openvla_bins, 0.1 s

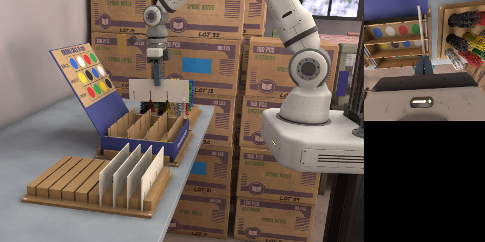R -83 -135 1385, 1 96 27, 17 -27 95, 2. Base. Camera 447, 4 -96 -28

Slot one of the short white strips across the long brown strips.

128 130 129 128 128 129 1 128 128 128
